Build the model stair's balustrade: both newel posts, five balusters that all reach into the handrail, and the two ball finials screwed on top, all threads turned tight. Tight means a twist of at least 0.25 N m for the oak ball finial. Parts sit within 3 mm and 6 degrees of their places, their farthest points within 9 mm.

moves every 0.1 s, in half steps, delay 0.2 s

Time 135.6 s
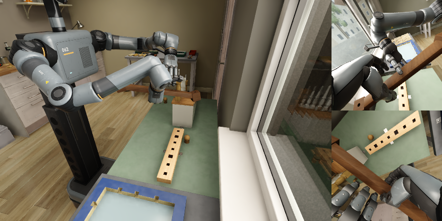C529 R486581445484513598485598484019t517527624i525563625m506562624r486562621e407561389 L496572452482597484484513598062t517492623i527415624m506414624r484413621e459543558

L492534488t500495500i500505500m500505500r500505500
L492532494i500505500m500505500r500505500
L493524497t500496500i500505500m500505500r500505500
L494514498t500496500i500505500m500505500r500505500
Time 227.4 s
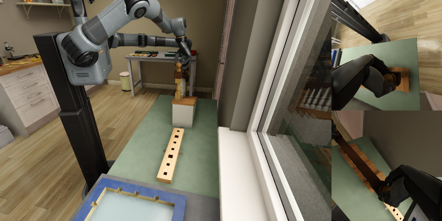C529 R519565508455589492589545500026t522526623i525566624m506571625r486543557e470486436 L539603593545589512580455540028t524476623i525432624m506431624r486458556e453538589

L501504503503522499500
L501504503504526500500t493464485
R498504490500500504500t495534485 L501504503505524498500
L499506502505520498500
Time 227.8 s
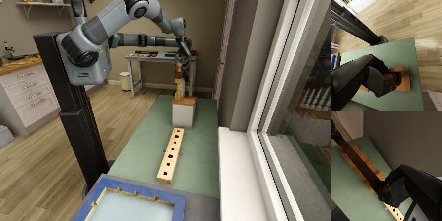C529 R519565508455589492589545500026t522526623i525566624m506571624r486543557e470486436 L539602593546589505584455531027t526475623i526431624m506432625r486458556e453538589

hold
Rt494534485i499484495 Lt490465485i499519494
hold
hold
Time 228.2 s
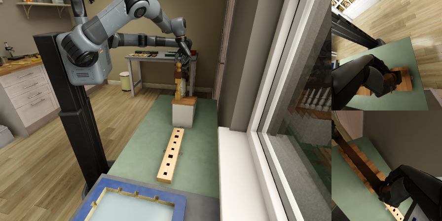C529 R519565508456589493590545500026t521526623i525566624m506572625r486543557e470486436 L539602593546589502586455525027t525475623i526431624m506432625r486458556e453538589

R499500497500500500500 L501498498500500500500
Rt493534485i499485495
R501500494 L499500497t490465485
Ri500489496
hold
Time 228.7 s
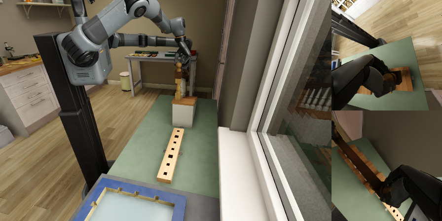C529 R519565509457590492590543499023t517527623i525562623m506571624r486543557e470485437 L540602593546589501585456527027t524475623i526431624m506432625r486458556e453538589

hold
R499504487501496507500t498518495i500495499m500488496 L499504497507504499500t496482495i500510498m500509497
R498504484500494509500t500501500i500501500m500499500 L498506499510504498500t501500500i500500501m500500501
R498506484t500499500m500501500 L497506501510502498500t500501500i500499500m500499500
R498506484498496506500t499498500i500501500m500502500 L499506502507500499500t500501500i500498500m500498500
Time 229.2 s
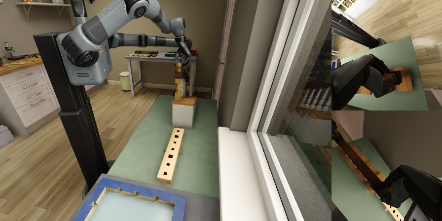C529 R519564509456589492590544502026t518526623i525563624m506572624r486543557e470486436 L539602593547588503585454526029t524477624i526431625m506433625r486458556e453538589

R499506487498496504500t498498499i500501499m500502500 L501506503504498500500t499501500i500497500m500496500
R500506489498496504500t499498499i500500499m500503500 L501504503503496499500i500496500m500495500
R499506493498492504500t499491500i501509500m500508500r500499504 L501498503t497508499i501489500m500487500r500501504
R499504493499490502500t499491500i501511501r500499505 L499490502t494515499i502482500m500481500r500502506
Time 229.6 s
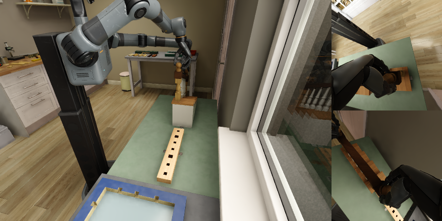C529 R519565508455589491589545504032t518522623i525567624m506574624r486543557e470486435 L539603593547588505585454527033t523479624i526428624m506431624r486458556e453538590

R497500497500482500500i501512501m500503500r500499505 L499474497t495514500i501486500m500486500r500503507
R498496499500476500500t500499500i501506500m500499500r500499505 L494462498t496508500i501494500m500493500r500501506
R499496502500474500500i500501500m500497500r500499505 L481454503500496500500i500501500r500500504
R501498503500474500500i500498500r500499504 L464450508500494500500t499500500r500499503
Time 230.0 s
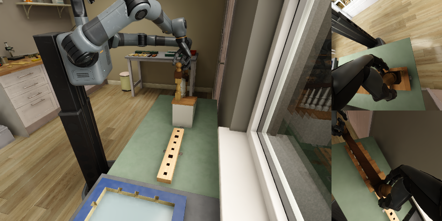C529 R519565506456588485587546515049t517514623i527579624m506580624r487541563e471488434 L539598593547588506584453526064t518493623i527412624m506413624r487460564e452536591

R499498506500478500500 L441452516500490500500
R498498504500484500500 L424454519499486502500r500500501
L420458518499484502500
L428466515500486500500e434466537
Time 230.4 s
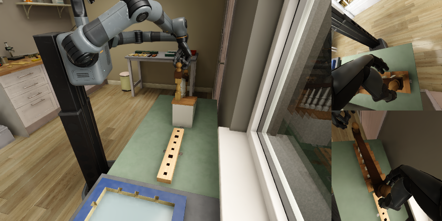C529 R519565507459588477584546529046t517516623i526578624m506578624r487540566e472489434 L527588596546588510582453533063t517493623i527414624m506413624r487459566e440531601

L450476511500490500500e448470523
L469486506497494501500
L486494503
hold
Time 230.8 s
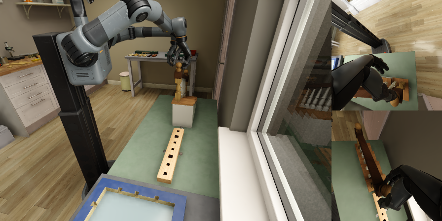C529 R519565507459588477583546530046t517516623i526578624m506578624r487540566e472489434 L515582599546588513579453539063t517493623i527414624m506413624r487460567e429525607

L500500500
hold
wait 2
R499500497t500502500i500498500m500498500
R499502497t500504500i500495500m500495500
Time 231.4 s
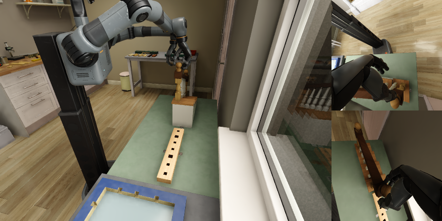C529 R519565507459588477583546530046t517516623i526578624m506578624r487540566e472489434 L515582599545588513579454539063t517493623i527414624m506413624r487460567e428525607

Rt500504500e496494505
R498502499498500499500t500504500i500496500m500495500
R498502499t500503500i500496500m500495500
R498502499500502500500t500503500i500496500m500495500
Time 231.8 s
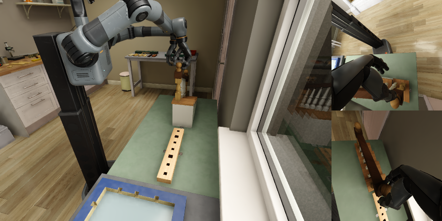C529 R519565507459588477584546529037t517519623i526573624m506573624r487540566e472488434 L515582599545588513579454539063t517493623i527414624m506413624r487460567e428525607

Rt500503500i500501500m500498500
Rt500500501i500499500
Rt501514498i499493499m500493498r500500499
R498500499500502500500t503529491i499485496m500486495r500500497
Rt504538485i498480494m500481492
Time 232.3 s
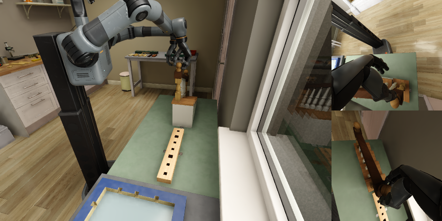C529 R519565507459588477584546529033t517522624i526571625m506571625r487540566e472488434 L515582599545588513579454539063t517493623i527414624m506413624r487460567e428525607

R498500499499502502500m500480492r500500497
R498500499499506502500t505538485i498480494m500478491r500500497
R499500497499512502500t505537485
R499500497499522502500r500500497
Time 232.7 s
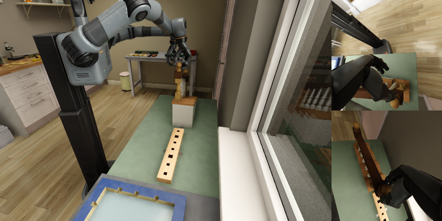C529 R519565507459589478585546527030t516524623i526569624m506571625r487541562e471488434 L515582599545588513579454539063t517493623i527414624m506413624r487460567e428525607

R500502496499530502500
R500502496499528502500t508538485m500477491r500501497
R498502495498520504500
Rt512538484i499482494r500501498
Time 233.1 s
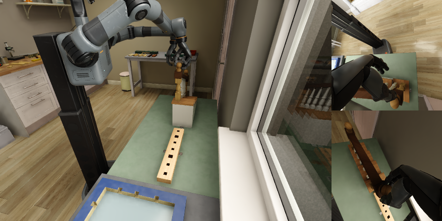C529 R519565507457589487589545512030t511523623i525568624m506571625r487541559e471487435 L515582600545588513579454540063t517493623i527414624m506413624r487460567e428525607

R498502495
R498502495497504503500
Rt513539484r500501499
hold
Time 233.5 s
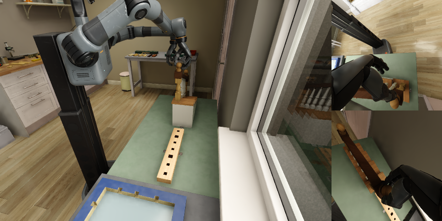C529 R519565507456589488589545509030t511523623i525567624m506571625r487542557e471487435 L515582600545588513579454540063t517493623i527414624m506413624r487460567e428525607

R499500497500500500500
Rt514539484m500477490
hold
hold
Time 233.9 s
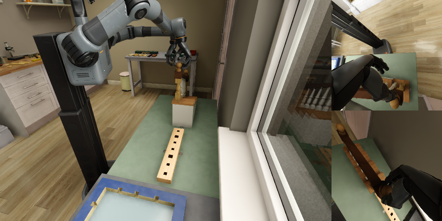C529 R519565507458590489590543510029t512524623i525567624m506571625r486543557e470486434 L515582600545588513579454540063t517493623i527414624m506413624r487460567e428525607

R500500500500500500500
Rt514539484
hold
hold
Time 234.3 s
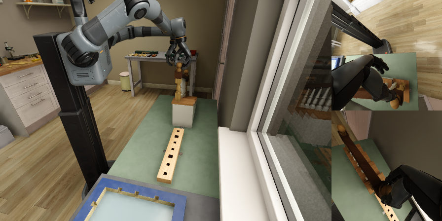C529 R520565507458590489590543512029t513524623i525567624m506571625r486543557e470486433 L515582599545588513579454539063t517493623i527414624m506413624r487460567e428525607

Rt512537485i498483495m500478491
R498502499496502505500t506519495i499492498m500489496
R497502497494502508500t499500500i500501500m500501500
Rt499499500
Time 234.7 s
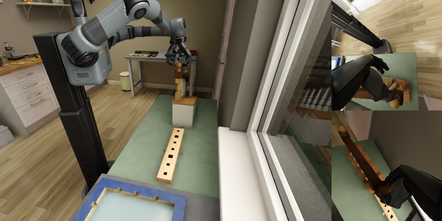C529 R520565507458590489590543512029t516524623i525567624m506571625r486543557e471487434 L515582599545588513579454539063t517493623i527414624m506413624r487460567e428525607

R497502497496500505500t499499500i500502500m500502500
R498502495497498501500t500499500i500502500m500502500
R498502495497496501500t500497499i500504500m500503500
R499496497t501491499i501510500m500509499r500499504
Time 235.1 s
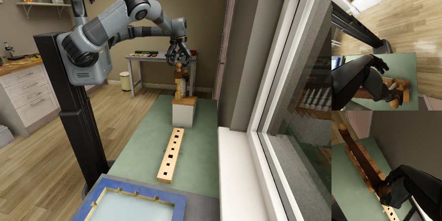C529 R519565507455588487588546511034t515521624i526569624m506573625r486543557e471488435 L515582600545588513579454540063t517493623i527414624m506413624r487460567e428525607

R499486497t502488500i502517500m500513500r500498506
R498474499t502488501i502518500m500512500r500498507
R495464502t501493500i501507500m500505500r500499505
R481454505501496498500t500497500r500500504
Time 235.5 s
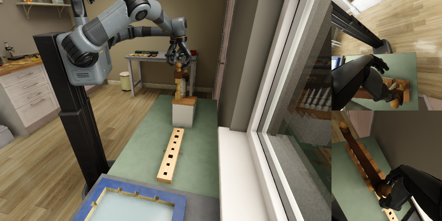C529 R519562506455588485588547512060t516510623i527587625m506585625r487541562e471487435 L515582599545588513579454539063t517493623i527414624m506413624r487460567e428525607

R464450508500492500500i500497500
R439450515500490500500i500498500r500500502e475464491
R424452519500486500500e471460492
R418460519500486500500e473466493
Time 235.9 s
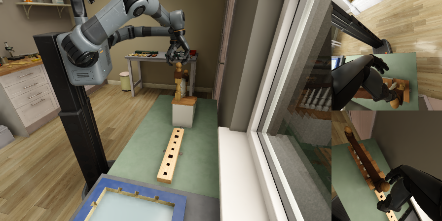C529 R512552508456588483587546516065t516507623i527587625m506589625r487541566e467481433 L515582599545588513579454539063t517493623i527414624m506413624r487460567e428525607

R425466518500486500500e478474495
R447476512499490502500
R468484508499494502500
R488494503
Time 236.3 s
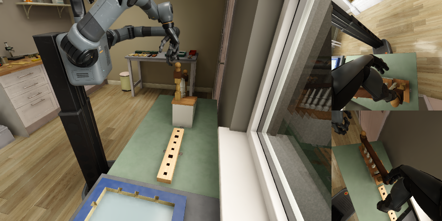C529 R497545512458589479586546524063t516507623i527586625m506586625r487540567e462475431 L515582599545588513579454539063t517493623i527414624m506413624r487460567e428525607

R497498501
hold
hold
R512498497t500501500i500499500m500499500
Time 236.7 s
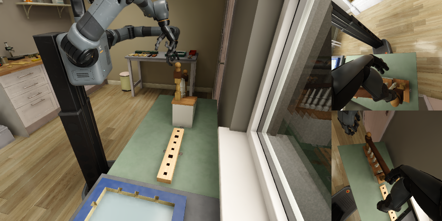C529 R495544513458588478585547525063t516507623i527586625m506586625r487540567e462475431 L515582599545588513579454539063t517493623i527414624m506413624r487460567e428525607

R531498494t501511500i500494500m500495499r500500499
R558498488t500503500i500497500m500498500r500499500
R574500484t500507500i500496500m500496500r500500499e517520507
R579506484t500499500i500499500m500499500r500500501e518524510
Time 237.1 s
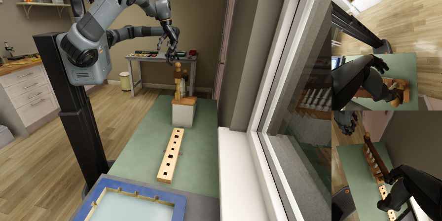C529 R501543511458588478585547525054t517513624i527582625m506583624r487540566e464477432 L515582599545588513579454539063t517493623i527414624m506413624r487460567e428525607

R570514485t500499500m500499500e519526511
R550530489i500501500e517524505
R529540493e514520504
R515542496e511516500
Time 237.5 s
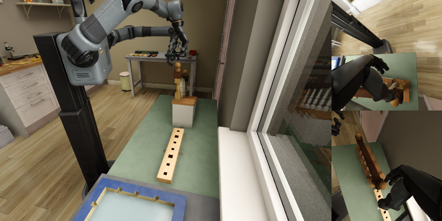C529 R516547508457588478585547525053t517512624i527581625m506582624r487540567e468482434 L515582599545588513579454539063t517493623i527414624m506413624r487460567e428525607

R508542497e509514500
R503542499e507512499
R500540500e507512499
R498538499e507512499
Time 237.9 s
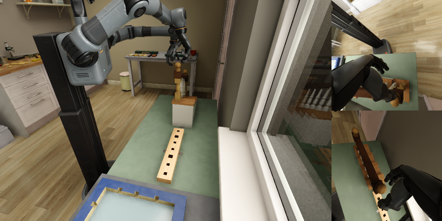C529 R518556507458588478585547525054t517512624i527582625m506582624r487540567e470486434 L515582599545588513579454539063t517493623i527414624m506413624r487460567e428525607

R498534499e504508500
R498526499
R500516500
hold
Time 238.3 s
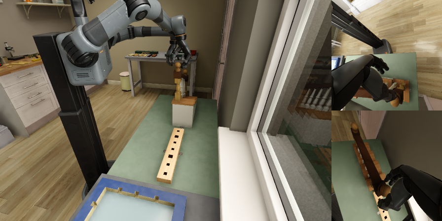C529 R518563508458588478585547525054t517512624i527582625m506582624r487540567e471488434 L515582599545588513579454539063t517493623i527414624m506413624r487460567e428525607

hold
R498500499
hold
hold
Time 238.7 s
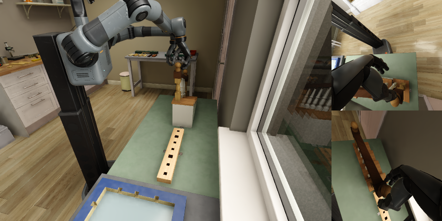C529 R518565507458588478585547525054t517512624i527582625m506582624r487540567e472488434 L515582599545588513579454539063t517493623i527414624m506413624r487460567e428525607

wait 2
R503498499t500505500i500495500m500495500
R503498499502500501500
Rt500505500i500495500m500495500
Rt500504500i500495500m500495500
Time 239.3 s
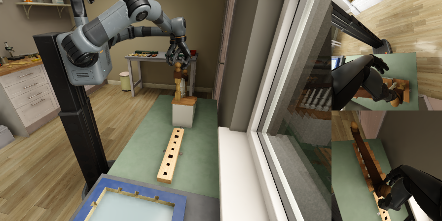C529 R518564507458588479585547525047t517515624i526579625m506579624r487540567e472488434 L515582599545588513579454539063t517493623i527414624m506413624r487460567e428525607

Rt500504500i500495500m500495500
Rt500504500i500495500m500495500
Rt500504500i500495500m500495500
Rt500504500i500495500m500495500
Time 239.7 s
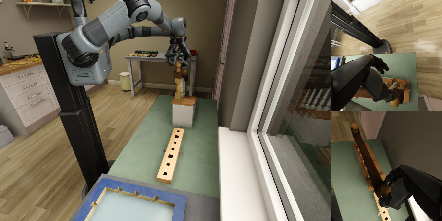C529 R518564507458588479585547526037t517519624i526573625m506573624r487540567e472488434 L515582599545588513579454539063t517493623i527414624m506413624r487460567e428525607

Rt500504500i500495500m500495500
Rt500499500i500498500m500501500
R501500498t501510498i500497499m500496498r500500498
Rt502520495i499493498m500491497r500500497
R503500497t502520495i499492498m500491497
R505500498t501518496i500494499r500500497
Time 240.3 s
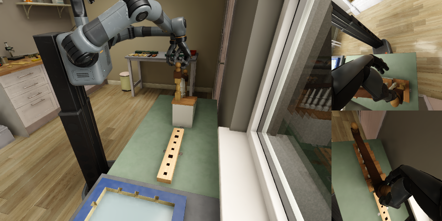C529 R518564507458588479585547526031t517522624i525568624m506570624r487540566e472488434 L515582599545588513579454539063t517493623i527414624m506413624r487460567e428525607

R507500499i499492499m500489497r500500497
R505500498i499492498r500500497
Rr500500497
R503502499
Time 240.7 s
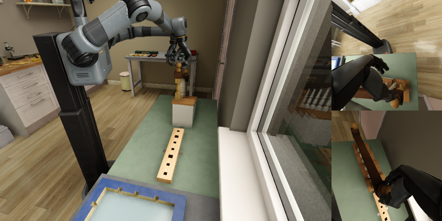C529 R519564507458588479585546526029t517523623i525568625m506570625r487540562e472489434 L515582599545588513579454539063t517493623i527414624m506413624r487460567e428525607

Rr500500497
Rt501520495m500489496
Rt502521494i499492498r500501498
Rt502522494m500488496
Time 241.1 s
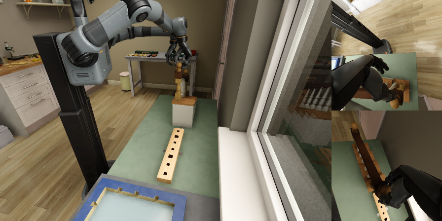C529 R520564507458588479585546526029t517523624i525567624m506570625r487540559e472489434 L515582599545588513579454539063t517493623i527414624m506413624r487460567e428525607

Rt502525493i499490498m500487495r500501499
Rt502526492i499490497m500486494r500501499
Rr500501499
Rr500501499
Rt501520495i499492498m500489496
R500500500t500507499i500497500m500496499
R500498500t500499500i500501500m500501500r500499501
Rt500499500
Rt500498500i500502500m500502500
Rt500498500i500503500m500503500
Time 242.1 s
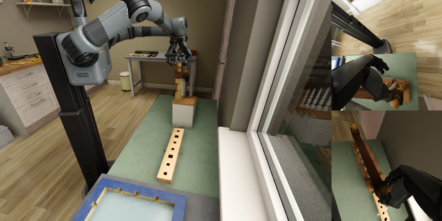C529 R520564507458588479585546526032t517521624i525568624m506570625r487542557e472489434 L515582599545588513579454539063t517493623i527414624m506413624r487460567e428525607

Rt500495500i501508500m500506500r500500501
Rt500490500i501512500m500510500r500499505
Rt500487500i501515500m500513500r500499505
R500498500t500491500r500499506
Rr500500505
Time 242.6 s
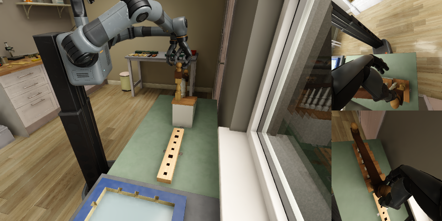C529 R520564507458588479585547525048t517514624i526578625m506579625r487541560e472489434 L515582599545588513579454539063t517493623i527414624m506413624r487460567e428525607

R498498499r500500504
hold
hold
hold
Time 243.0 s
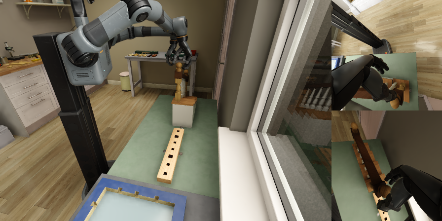C529 R520564507458588479585547525062t517507624i527586625m506586625r487540566e472489434 L515582599545588513579454539063t517493623i527414624m506413624r487460567e428525607

R501488498
R501476498
R500458500501500498500
R497444501e487478501
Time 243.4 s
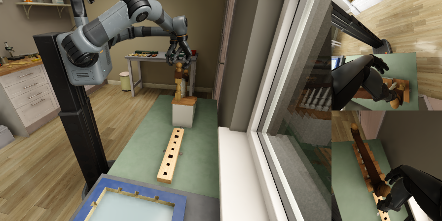C529 R520561507458588479585547525063t517507624i527586625m506586625r487540566e472488434 L515582599545588513579454539063t517493623i527414624m506413624r487460567e428525607

R493434501e484474502
R483434504e483474499
R460440511500498500500e479472493
R435452515500496500500e475468491
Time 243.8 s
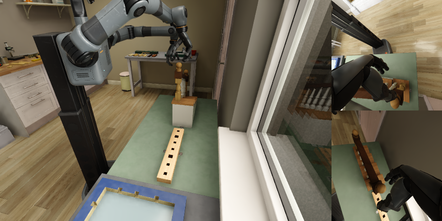C529 R517547508459589479585546526063t517507624i527586625m506586625r487540566e468483434 L515582599545588513579454539063t517493623i527414624m506413624r487460567e428525607

R416468518500496500500e474466491
R411484520499494502500
R427492517
R451496512499496502500
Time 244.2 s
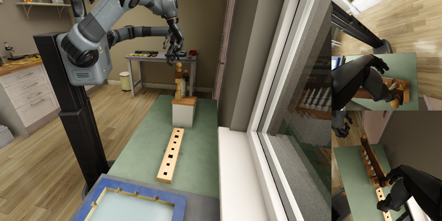C529 R502541511459589478584546529063t517507624i527586625m506586625r487540566e463476431 L515582599545588513579454539063t517493623i527414624m506413624r487460567e428525607

R478500506
hold
hold
hold
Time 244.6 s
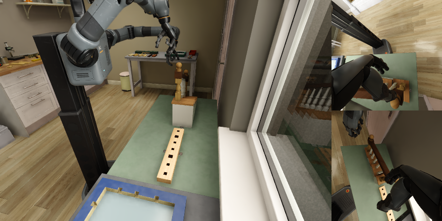C529 R496541513459588477583546530063t517507624i527586625m506586625r487540566e462475431 L515582599545588513579454539063t517493623i527414624m506413624r487460567e428525607

hold
hold
hold
hold
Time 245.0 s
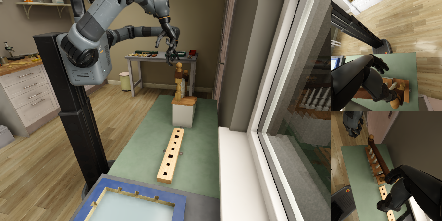C529 R496541513459588477583546530063t517507624i527586625m506586625r487540566e462475431 L515582599545588513579454539063t517493623i527414624m506413624r487460567e428525607

hold
hold
hold
hold
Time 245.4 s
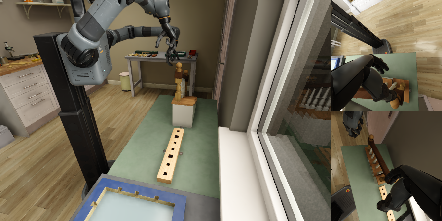C529 R496541513459588477583547530063t517507624i527586625m506586625r487540566e462475431 L515582599545588513579454539063t517493623i527414624m506413624r487460567e428525607

hold
hold
